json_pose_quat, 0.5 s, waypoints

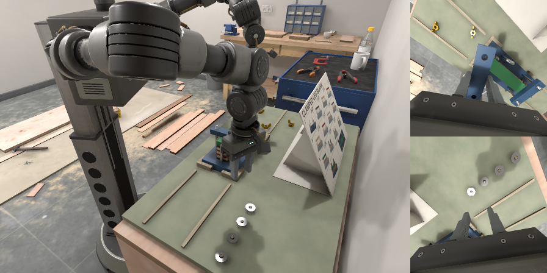R 521 -336 163, 0 0 -100, -74 -67 0, 40. L 544 101 234, 0 0 -100, 2 -100 0, 34. Base. Camera 498 -843 600, -12 83 -54, 99 13 -2
{"right": {"position": [0.521, -0.336, 0.163], "rotation": [0.001, -0.914, 0.406, 0.001], "gripper": 0.040}, "left": {"position": [0.544, 0.101, 0.234], "rotation": [0.002, -1.000, -0.012, 0.001], "gripper": 0.034}, "base": [0.000, 0.000, 0.000]}

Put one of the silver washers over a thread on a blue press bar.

{"right": {"position": [0.534, -0.398, 0.082], "rotation": [0.000, -0.889, 0.458, 0.001]}, "left": {"position": [0.539, 0.024, 0.202], "rotation": [0.000, -0.977, 0.211, -0.003], "gripper": 0.000}}
